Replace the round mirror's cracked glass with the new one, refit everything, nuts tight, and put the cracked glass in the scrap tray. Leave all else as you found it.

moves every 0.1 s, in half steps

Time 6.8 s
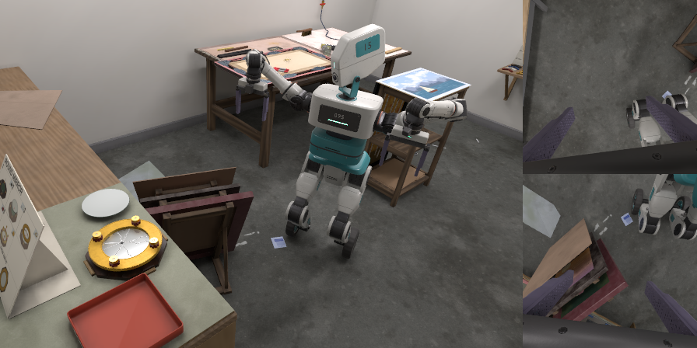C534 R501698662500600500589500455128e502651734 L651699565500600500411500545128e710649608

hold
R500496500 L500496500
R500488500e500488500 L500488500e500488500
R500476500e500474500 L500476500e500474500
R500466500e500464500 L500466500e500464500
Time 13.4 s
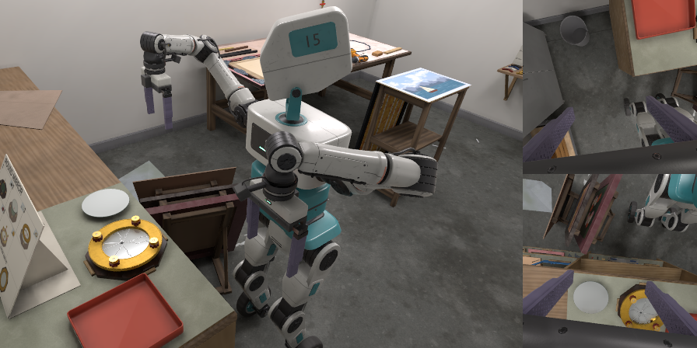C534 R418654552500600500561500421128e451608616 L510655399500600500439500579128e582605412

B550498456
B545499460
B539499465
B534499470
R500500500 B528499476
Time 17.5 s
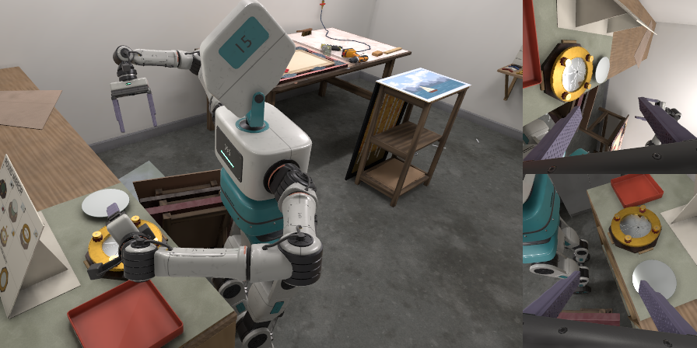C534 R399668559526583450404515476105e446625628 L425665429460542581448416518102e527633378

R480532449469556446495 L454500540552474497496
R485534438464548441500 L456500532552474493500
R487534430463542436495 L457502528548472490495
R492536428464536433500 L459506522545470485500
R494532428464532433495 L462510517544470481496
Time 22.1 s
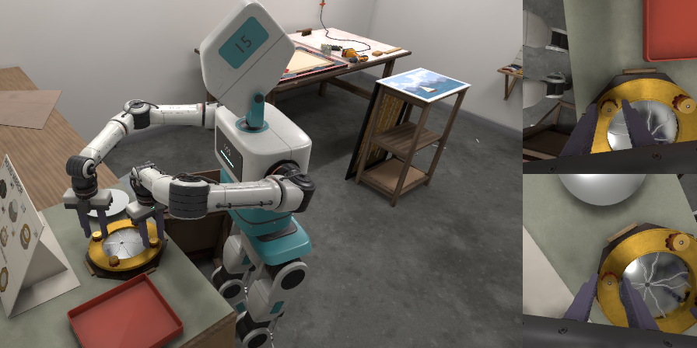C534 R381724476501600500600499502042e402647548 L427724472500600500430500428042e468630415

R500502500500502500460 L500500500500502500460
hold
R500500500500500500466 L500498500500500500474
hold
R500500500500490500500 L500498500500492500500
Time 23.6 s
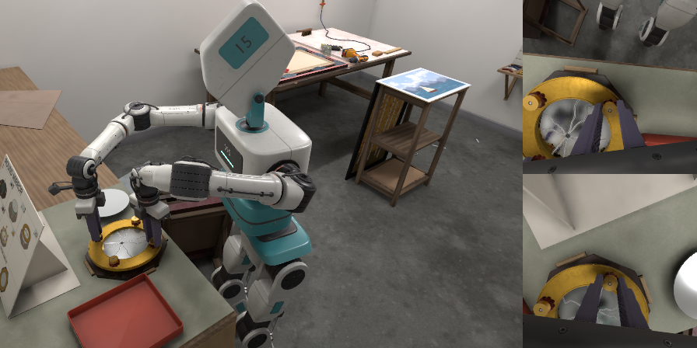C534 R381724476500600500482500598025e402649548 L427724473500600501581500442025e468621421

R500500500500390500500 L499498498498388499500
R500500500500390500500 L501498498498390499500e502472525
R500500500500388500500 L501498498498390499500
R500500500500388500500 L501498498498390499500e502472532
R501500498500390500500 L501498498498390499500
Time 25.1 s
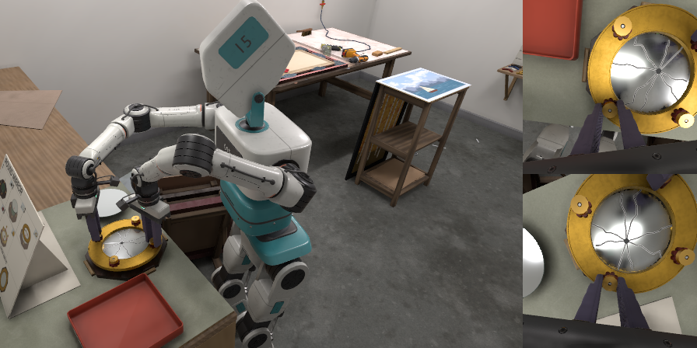C534 R381724476501600500531500405025e402651548 L427724472500600500411500545025e469612430

R502500501498396499512 L500498500500396500511e499498502
R502500501500436500500 L500498500500436500500
R502500501500478500500 L500498500500478500500
R500498500
hold
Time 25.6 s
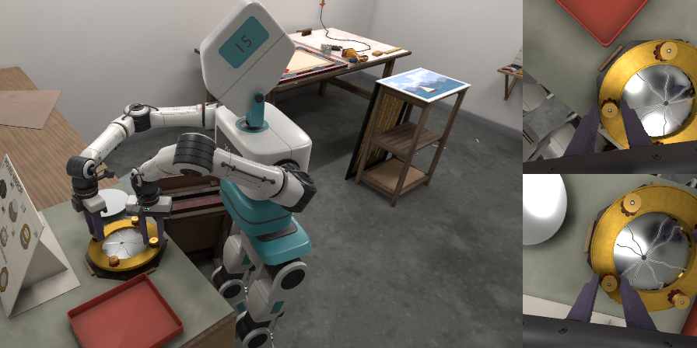C534 R381724476501600500573500432037e402651548 L427724472500600500400500497036e470611430

hold
hold
R500500500500548500500 L502500501500550500500
R500500500500598500500 L500500500500598500500
R500500500500614500500 L501502498500612500500e497528472
R498500499500614500500 L500502500500612500500
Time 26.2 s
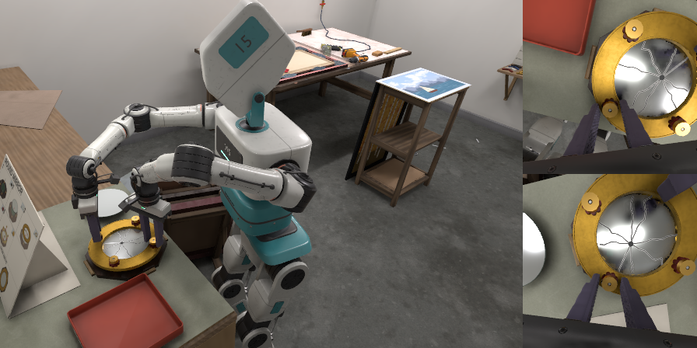C534 R381724476500600500534500406037e402651548 L427724472500600500410500543036e469615425

R498500499500614500500e498494499 L501500502500614500500
R500500500500614500500 L500500500500614500500
R502500501501614498500 L500500500500614500500e498522483
R500502500501614498500 L498500499500614500500
R500500500500614500500 L500500500498614499500
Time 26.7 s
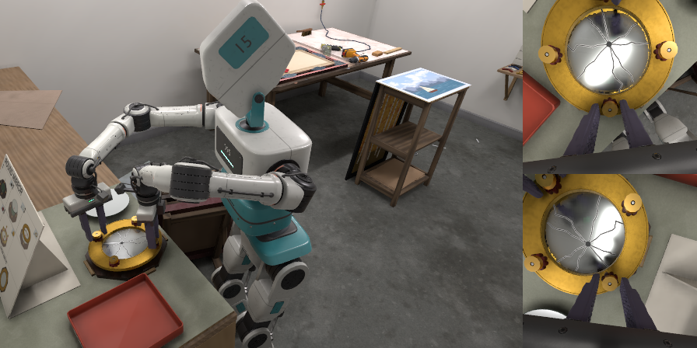C534 R381724476501600500432500427037e402650548 L427724472500600500497500600036e468623419

R500500500500612500500 L500500500500614500500e497522489
R499500502500612500500 L500500500500614500500
R499500502500614500500 L500500500500612500500e498520491
R500502500500614500500 L500500500500612500500
R498500499500614500500 L500500500500614500500e500516492
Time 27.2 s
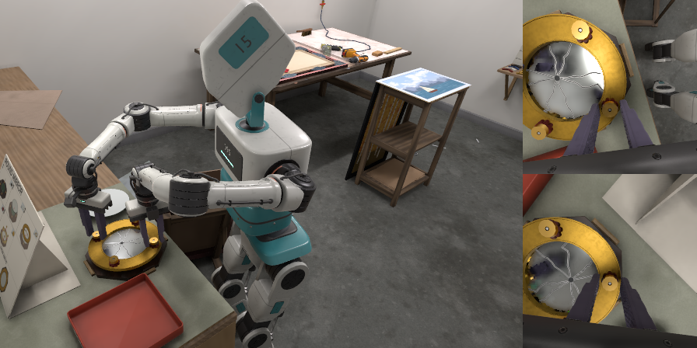C534 R381724476500600500407501536037e402650548 L427724472500600500592500540036e468629416

R500500500500614500500e501492498 L500502500500614500500e501504498
R500500500500614500500 L499500502500614500500
R500498500500614500500 L500500500500614500500
R500500500501614498500 L501500498500614500500
R500500500501614498500 L500500500500614500500e500516492
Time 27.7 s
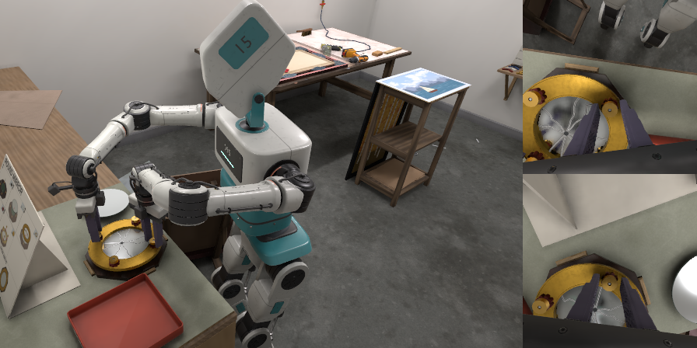C534 R380724476501600500489500599037e402649548 L427724472501600500578500437036e468634414

R500500500500614500500 L500500500500614500500
R500500500500614500500 L500500500500614500500e502508494
R500500500500614500500 L500500500502614501500
R498500499500614500500 L499500502502614501500
R500500500501606498463 L500502500500606500463e501508496
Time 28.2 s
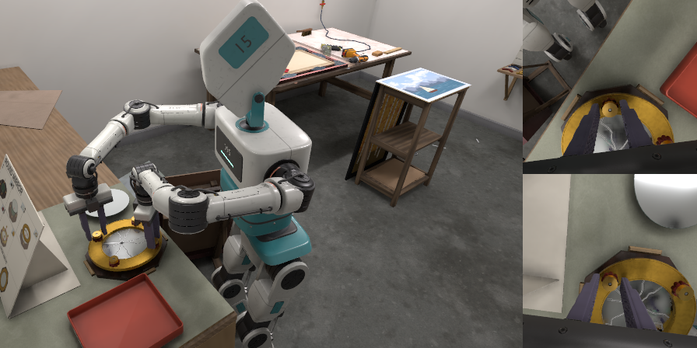C534 R380724476500600499577500564037e402648548 L427724472500600500490500400036e468638412

R500500500501566498500 L500500500500566500500
L500500500500522500500
R500500500502504501500
L500500500500500500500
R498500499500498500500
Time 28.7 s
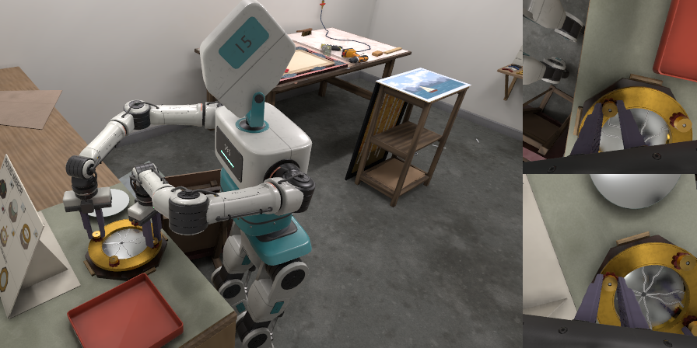C534 R381724476500600500596500528025e402648548 L427724472500600500452500412025e468638412

R498500499500490500500 L500500500500492500500
R498500499500450500500 L500500500500450500500
R498500499500408500500 L500500500500408500500e499492504
R498500499500390500500 L500500500500390500500
R500500500498386499500 L500500500500386500500e501484504
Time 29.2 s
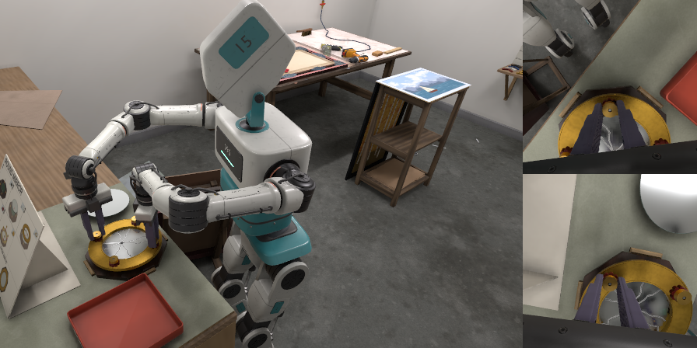C534 R380724476501600500572500569025e402648547 L427724472500600500497500400025e468637412

R500500500498386499500 L500500500500386500500
R500500500499386502500 L500500500500386500500e501484504
R500500500498386501500 L500500500500386500500
R500500500498386499500 L500500500500386500500
R500500500500386500500 L500500500500386500500e500484508
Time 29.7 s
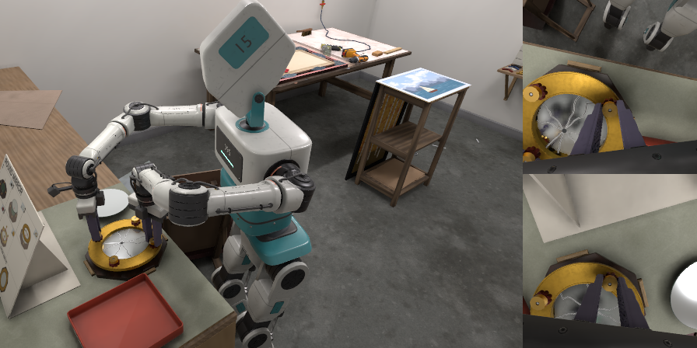C534 R380724476500600500462500592025e402649548 L427724472500600500592500461025e468633414

R499500502498386499500 L500500500500386500500
R499500502498386499500 L500500500500386500500e499480510
R499500502500386500500 L501500498500386500500
R499500502500386500500 L501500498500386500500e501478511
R499500502500386500500 L501500498500386500500
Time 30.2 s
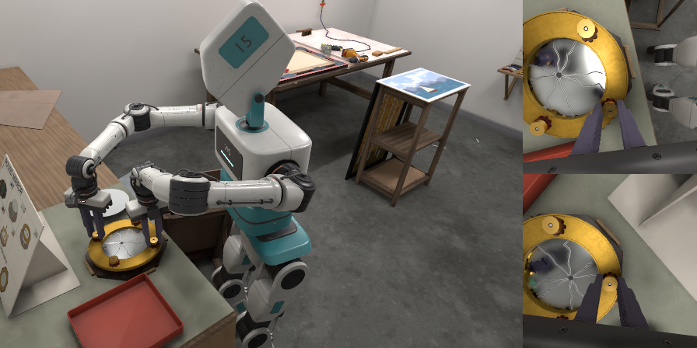C534 R381724476501600500400501509025e402650548 L427724472500600500577500564025e468627416

R499500502499386502500 L500500500500386500500
R498500501499386502500 L500500500501386498500e500478515
R498500501500386500500 L500500500501386498500
R498500501500386500500 L500500500500386500500
R498500501499386502500 L500500500500386500500e501474519
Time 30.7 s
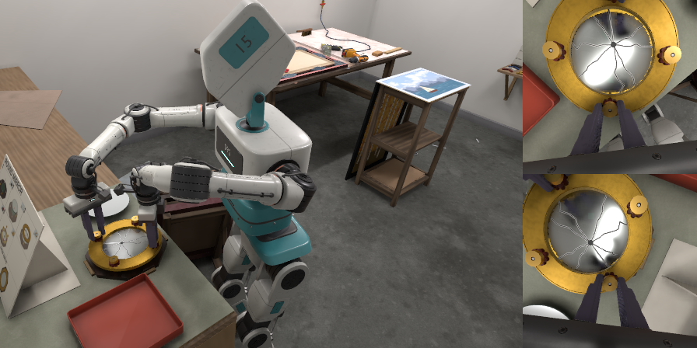C534 R381724476501600500437500422025e402651548 L427724472500600500490500599025e468622420

R498500501499386502500 L500500500500386500500
R498500501499386502500 L500500500500386500500e502474523
R498500501500386500500 L500500500500386500500
R498500501498386499500 L500500500500386500500e503472530
R498500499498394501512 L500500500500394500511
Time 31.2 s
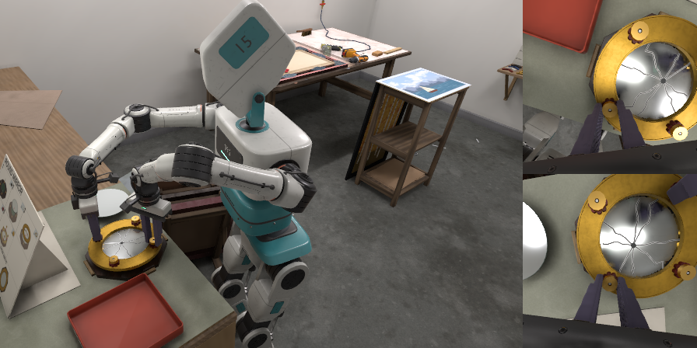C534 R381724476501600500540500409025e402651548 L427724472500600500407500537025e469614427

R498500499499434502500 L500500500500436500500
R498500499500478500500 L500500500500478500500
hold
hold
hold
hold
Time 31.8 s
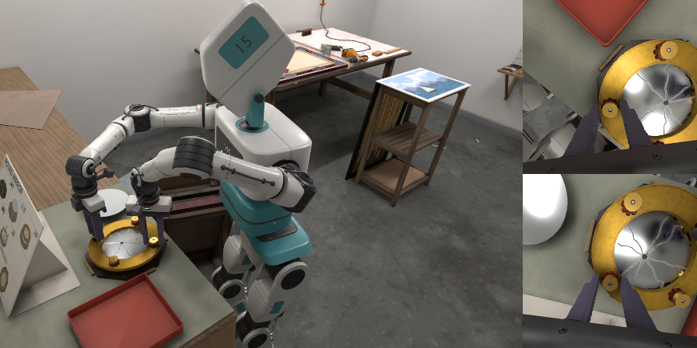C534 R380724476501600500573499432037e402651548 L427724472500600500400500497036e470612429

R500500500500548500500e500492500 L500500500500548500500e498510491
R500500500500596500500 L500500500500598500500
R500498500500612500500 L500500500500614500500e494530474
R500500500501614498500 L500500500500614500500
R500500500501614498500 L500500500500612500500e497526479
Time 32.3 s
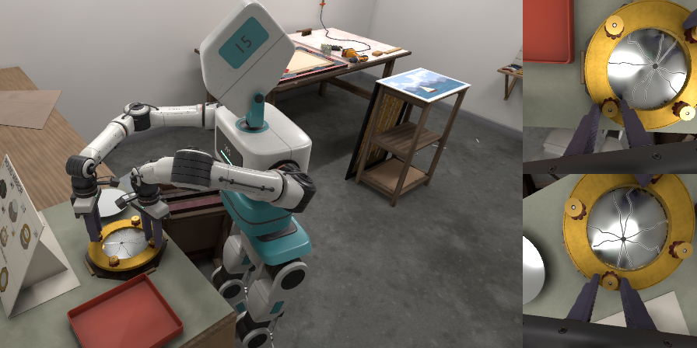C534 R380724476500600500502500400037e402650548 L427724472500600500429500570036e469618423

R500502500500614500500 L500500500500612500500
R500500500500614500500 L500500500500614500500e496526482
R500500500500614500500 L500500500500614500500
R500500500500614500500 L500500500500614500500e497524487
R500500500500614500500 L500502500500614500500
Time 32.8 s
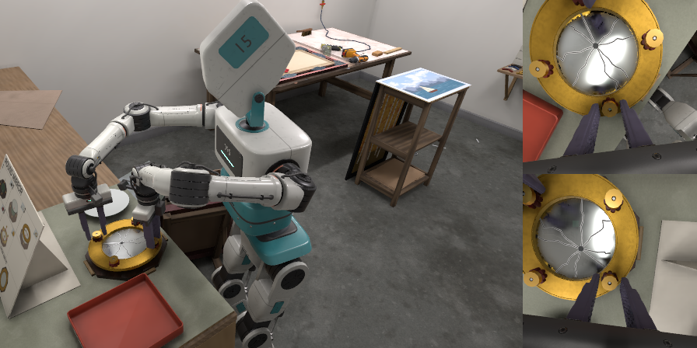C534 R380724476500600500412500452037e402650548 L427724472500600500529500596036e468625418

R500500500500614500500 L500500500500614500500e498518491
R500500500500614500500 L500500500500614500500
R500500500500614500500 L500500500500614500500
R500500500500614500500 L500502500500614500500e500516494
R500500500500614500500e500494500 L500500500500614500500e501504498
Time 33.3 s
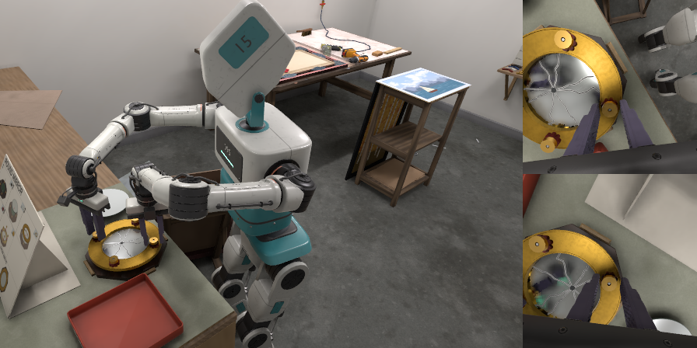C534 R380724476500600500417500556037e402649548 L427724472501600500598499518036e468631415

R500500500500614500500 L500500500500614500500
R501498498500614500500 L500500500500612500500
R500500500501614498500 L500500500500612500500
R500500500501612498500 L500500500500614500500e502510492
R502500501500612500500 L500500500502614501500
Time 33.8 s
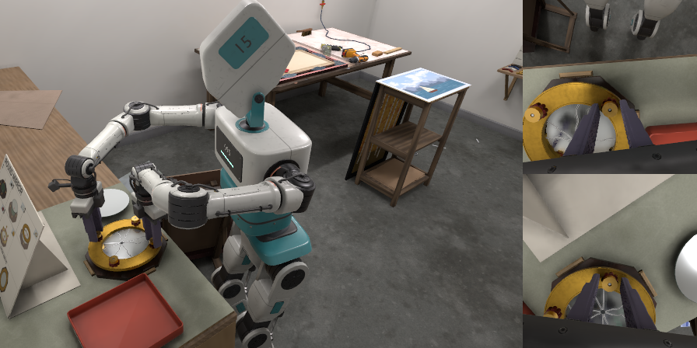C534 R380724476501600500500500600037e402648548 L427724472501600500570499429036e468635413

R500500500500614500500 L500500500502614501500e502510494
R500502500500614500500 L500500500500614500500
R500500500500614500500 L499500502500614500500
R500500500500606500463e501490498 L500502500500606500463e501506496
R500500500501566498500 L500500500502566501500
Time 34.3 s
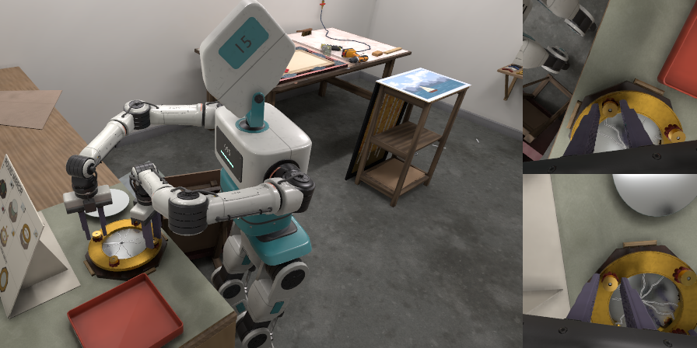C534 R380724476500600499592500538037e402647548 L427724472500600500461500408036e468638412

R500500500501524498500 L500500500500524500500
hold
hold
hold
R498500499499490502500 L500500500500490500500
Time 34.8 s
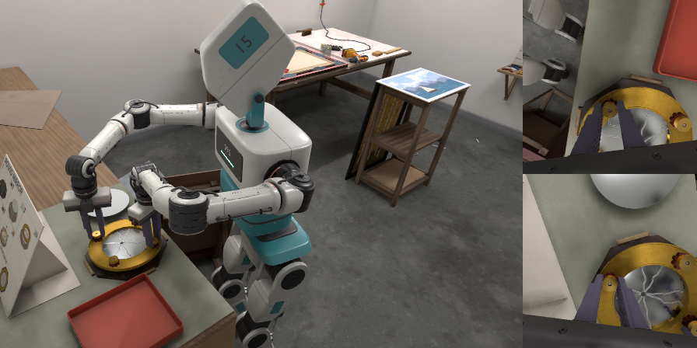C534 R381724476501600500596499528025e402647548 L427724472500600500452500412025e468638412

R498500499499450502500 L500500500500450500500
R498500499499408502500 L500500500500408500500
R498500499499390502500 L500500500500390500500e501486502
R500500500499386502500 L500500500500386500500
R500500500498386501500 L500500500500386500500
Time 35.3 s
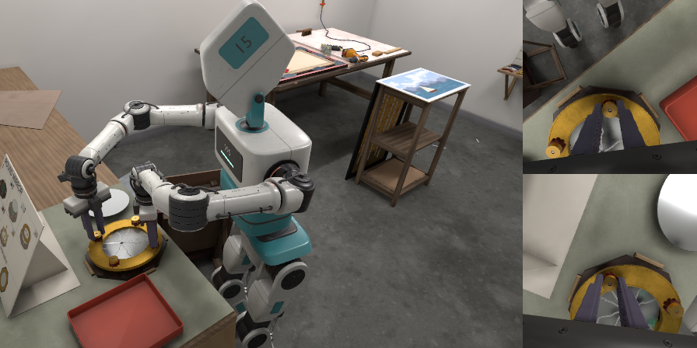C534 R380724476501600500546499589025e402648547 L427724472500600500530500404025e468636413

R500500500498386501500 L500500500500386500500e501484504
R500500500498386501500 L500500500498386499500
R500500500498386499500 L501500498498386499500
R500500500500386500500 L501500498498386499500e500482508
R499500502500386500500 L501500498498386499500
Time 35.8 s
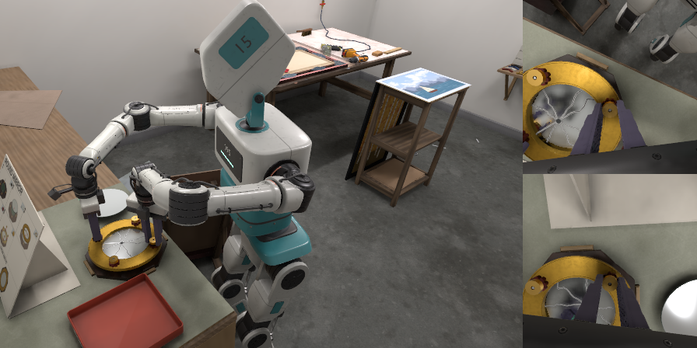C534 R380724476500600500452500588025e402649548 L427724473500600500596500471025e468632414

R499500502498386499500 L501500498498386499500e499480510
R499500502500386500500 L501500498498386499500
R499500502500386500500 L501500498498386499500e499482512
R499500502500386500500 L501500498500386500500
R499500502500386500500 L501500498500386500500e501478513
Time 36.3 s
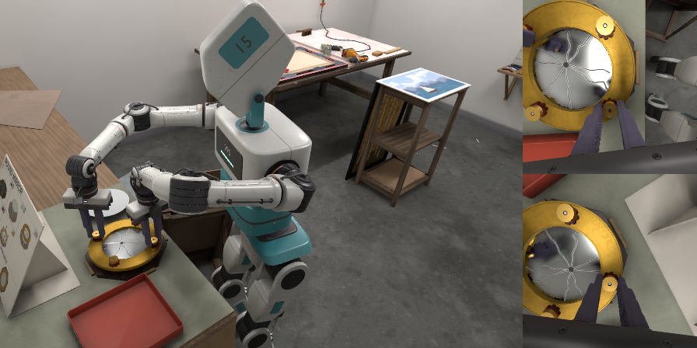C534 R381724476501600500401501486025e402650548 L427724472500600500561500579025e468627416

R498500501500386500500 L502500499499386498500
R498500501499386502500 L502500499499386498500e500476516
R498500501499388502500 L502500499500386500500
R498500501499388502500 L502500501500386500500e504472518
R498500501499386502500 L502500501500386500500
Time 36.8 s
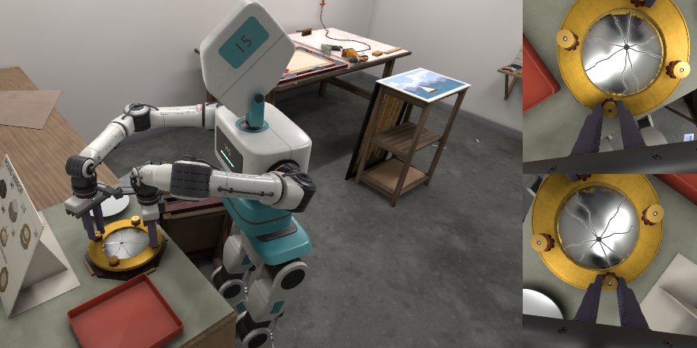C534 R381724476501600500456500410025e402650548 L427724472500600500468500595025e469620421

R498500501499386502500 L502500501501386498500e503474521
R498500501499386502500 L502500501501386498500
R498500501498386499500 L502500501500386500500
R498500499500394500512 L500500500498394499511e503472530
R498500499500434500500 L500500500498434499500
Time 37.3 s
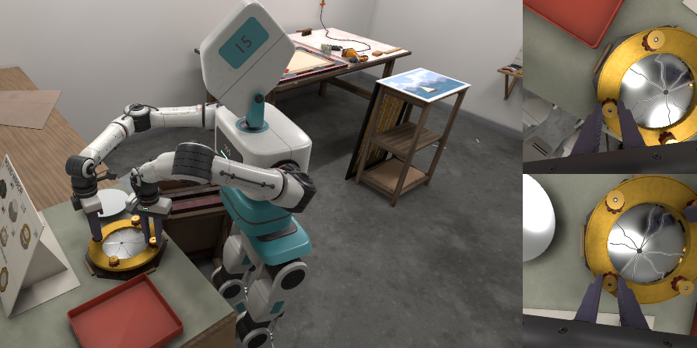C534 R381724476501600500566500425025e402651548 L427724472500600500400500507025e469613427

L500500500500478500500
hold
hold
hold
hold
hold
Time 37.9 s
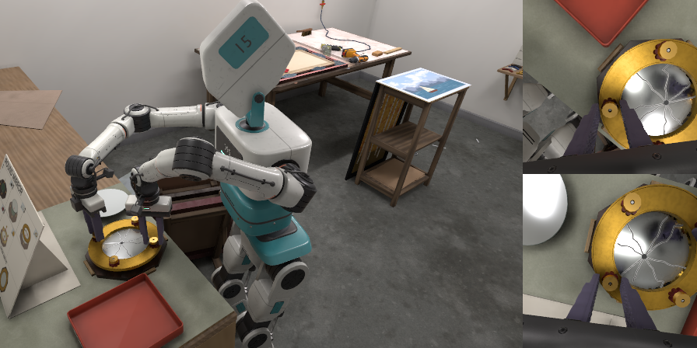C534 R380724476501600500573499431037e402651548 L427724472500600500400500497036e469613428

R500500500500548500500 L500500500500548500500
R500500500500596500500 L500500500500596500500e498522477
R500500500500612500500 L501500498500612500500
R500500500500614500500e499492502 L500500500500614500500
R500500500500614500500 L500500500500614500500
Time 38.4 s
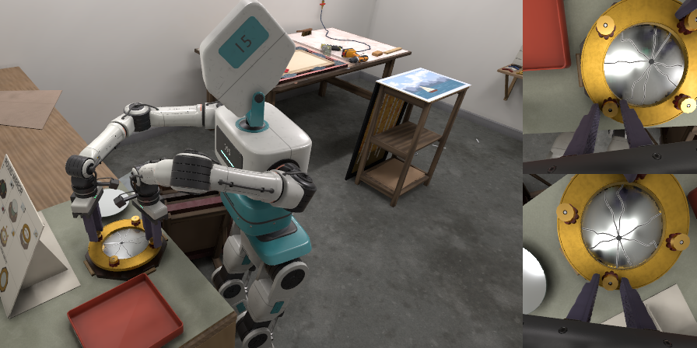C534 R380723476500600500491500400037e402650548 L427723472500600500436500577036e469618422

R500500500500614500500 L500500500500614500500e498524483
R500500500501614498500 L500500500500614500500
R500500500501614498500 L500500500500614500500e498526485
R501500498500614500500 L500500500500614500500
R500500500500614500500 L500500500500614500500e499520489
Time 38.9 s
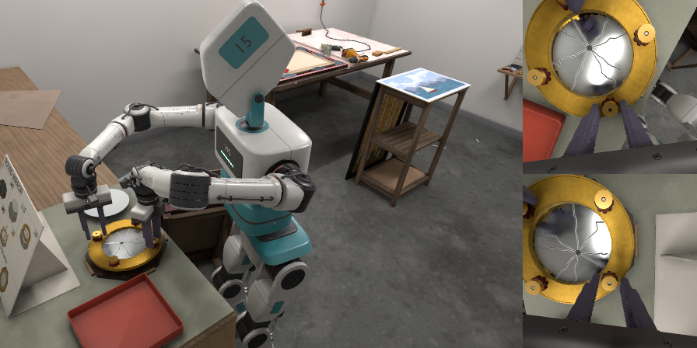C534 R380724476501600500407501462037e402650548 L427724472500600500539500592036e468626417

R500500500500612500500 L500500500500614500500
R500500500500612500500 L500500500500612500500e498518491
R500500500500614500500 L500500500500612500500
R500500500500614500500 L500500500500614500500e500516492
R500500500500614500500e500492500 L499502502500614500500e501508496
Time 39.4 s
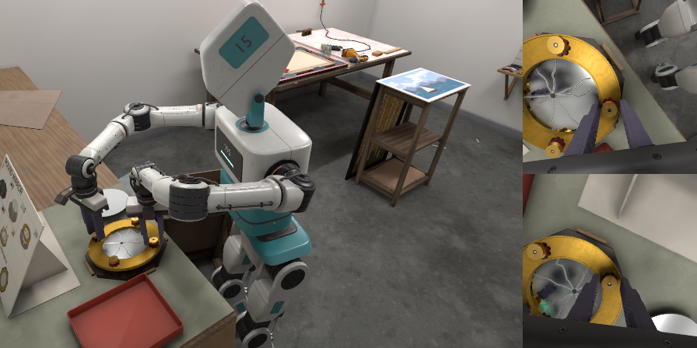C534 R380724476500600499423501564037e402650548 L427724472500600500600500508036e468631415

R500500500500614500500 L498500499500614500500
R500500500500614500500 L500498500500614500500
R500500500501614498500 L500500500500614500500e500516492
R500500500501614498500 L500502500500614500500
R500500500500614500500 L500502500500614500500e502512492
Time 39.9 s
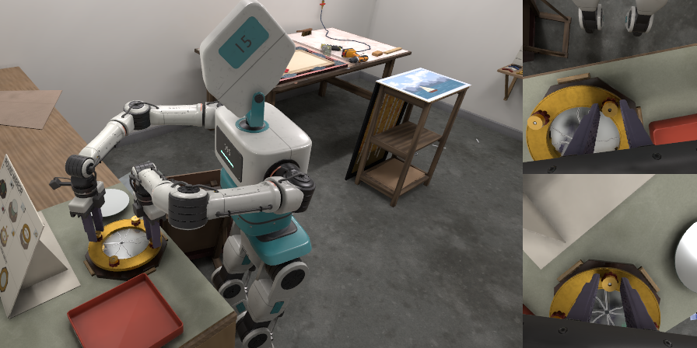C534 R380724476501600499522500598037e402648548 L427724472501600500553499415036e468635413

R500500500500614500500 L500500500502614501500
R500500500501614498500 L499498502502614501500e502510494
R500500500501614498500 L502500501500614500500
R500500500502606501463 L500500500500606500463e501508496
R502500501502566501500 L500500500500566500500
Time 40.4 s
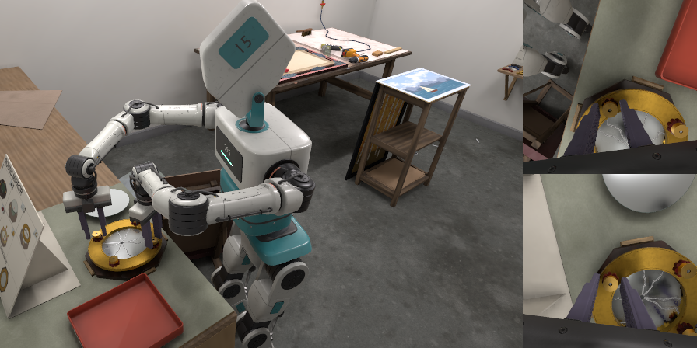C534 R380724476500600500595500533037e402647548 L427724472500600500456500410036e468638412

R502500501500524500500 L500500500500522500500
L500502500500504500500
hold
R498500499500498500500
R498500499500490500500 L500500500500490500500
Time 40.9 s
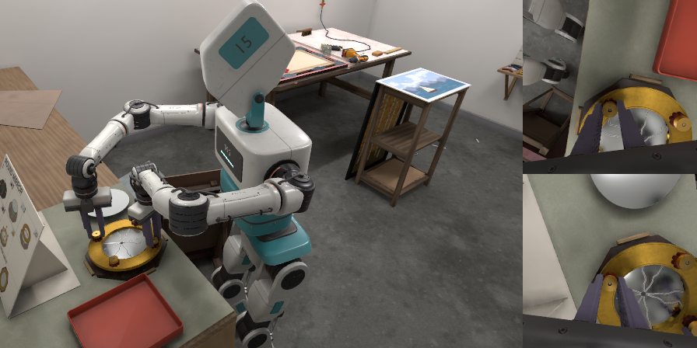C534 R381724476500600500596500528025e402647548 L427724472500600500451500413025e468638412

R498500499500450500500 L500500500500450500500
R500500500500408500500 L500500500500408500500e499490504
R500500500500390500500 L500500500500390500500
R498500499500386500500 L500500500500386500500e498486508
R498500499500386500500 L500500500500386500500
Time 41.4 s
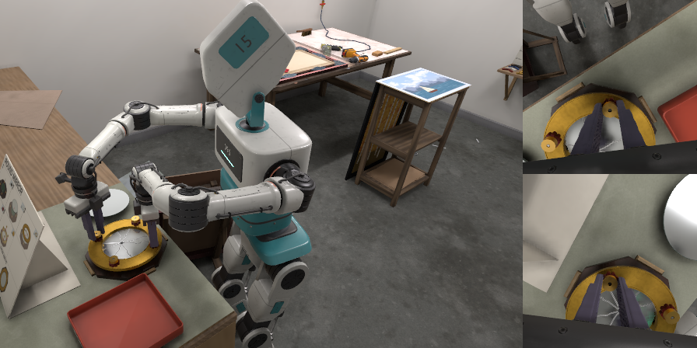C534 R381724476501600500546500589025e402648548 L427723472500600500529500404025e468636413

R498500501498386501500 L500500500500386500500e501486504
R499500502498386501500 L500500500498386499500
R499500502500386500500 L501500498498386499500e501486504
R500500500500386500500 L501500498500386500500
R500500500500386500500 L501500498498386499500e500482508
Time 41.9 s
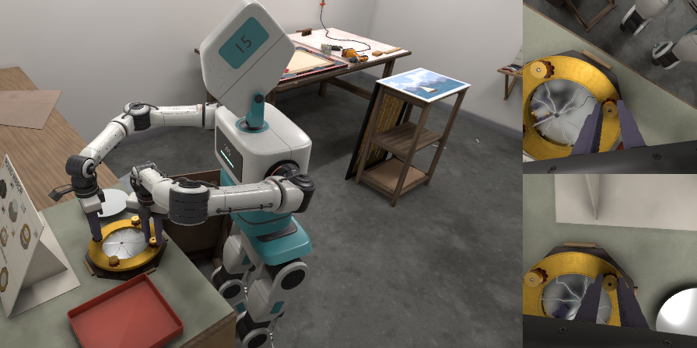C534 R381723476501600500434500575025e402649548 L427723473500600500600500493025e468633414

R498500501500386500500 L501500498498386499500
R498500501498386499500 L501500498500386500500e499480510
R498500501499386502500 L501500498500386500500
R499500502499386502500 L501500498499386498500e501478511
R498500501500386500500 L502500499499386498500
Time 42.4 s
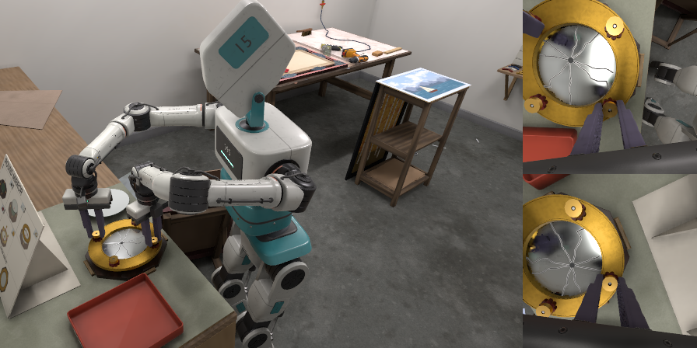C534 R381723476501600500403501476025e402650548 L427723473500600500553500585025e468627416

R498500501500386500500 L502500499500386500500e501478513
R498500501499386502500 L502500499500386500500
R498500501499386502500 L502500499501386498500e502476517
R498500501499386502500 L502500501501386498500
R498500501499386502500 L502500501499386498500
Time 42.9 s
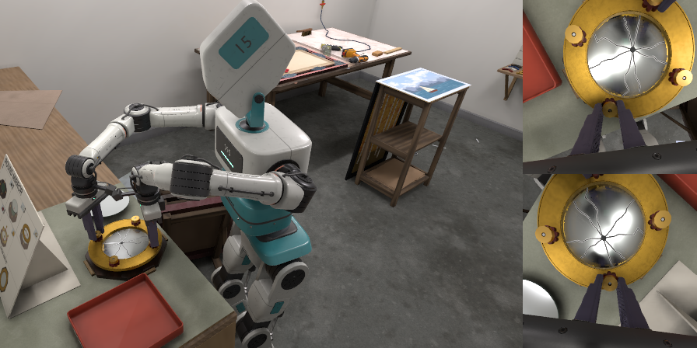C534 R381723476501600500477500403025e402650548 L427723472500600500449500586025e469621420

R498500499499386502500 L502500501500386500500e500474523
R498500499498386499500 L502500501500386500500
R498500499498386499500 L502500501500386500500e503472528
R498500501499394502512 L502500501500394500511
R498500501499434502500 L500500500500434500500
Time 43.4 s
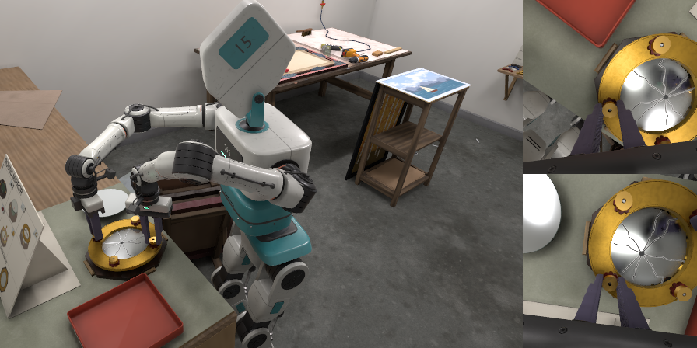C534 R381723476501600500570500429025e402651548 L427723472500600500400500501025e470614427

L500500500500478500500
hold
R500500500
hold
L500500500
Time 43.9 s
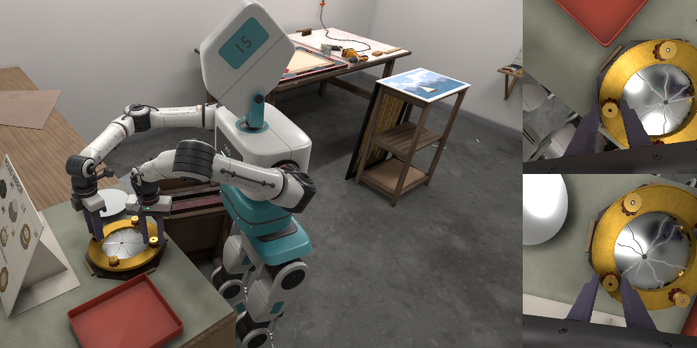C534 R380723476500600500573500431037e402651548 L427723472500600500400500498036e470613427

hold
hold
R500500500500548500500e500492500 L500500500500548500500e498508491
R500500500500596500500 L500500500500596500500
R501500498498612499500 L500500500500612500500e496528476
R501500498499614498500 L500500500501614498500
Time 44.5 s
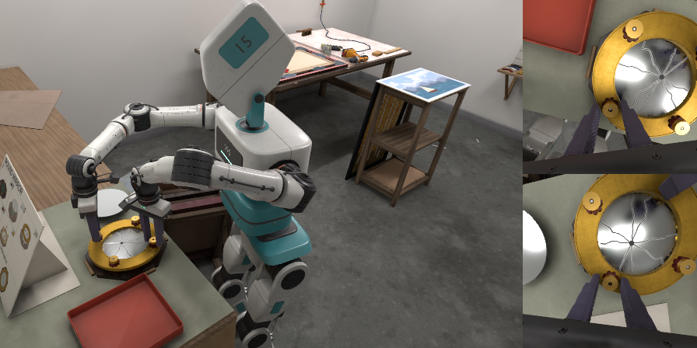C534 R380723476500600500534500406037e402650548 L427723472500600500410500543036e469617423

R499500502501614498500 L500500500500614500500e497526479
R500500500500614500500 L500500500500614500500
R500500500500614500500 L500500500500614500500e498522485
R500500500501614498500 L500502500500614500500
R500500500501614498500 L500502500500614500500
